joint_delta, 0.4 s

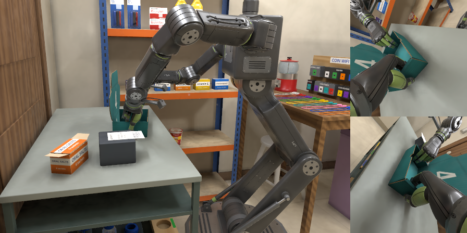R joints 40 31 -51 90 -109 56 120, 504 -65 28, 33 8 -94, -1 100 8, 4, tips 14 37 123, 23 55 124, 6 56 124, -10 44 56, -22 42 51. L joints 97 35 -139 90 -20 17 72, 499 142 24, 32 -1 -95, 8 100 2, 3, tips 16 -35 125, 24 -55 125, 5 -52 124, -10 -44 56, -22 -41 51. Torso joints 422. Base. Camera 342 1208 372, -2 -97 -26, -100 2 2

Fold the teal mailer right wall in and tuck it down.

R522478503444546515434496t504524490i498491496m499490495r500499500l501499501 L514497486512511464524497t502470487i498510495m500509495r500501501l501500500 B500500500
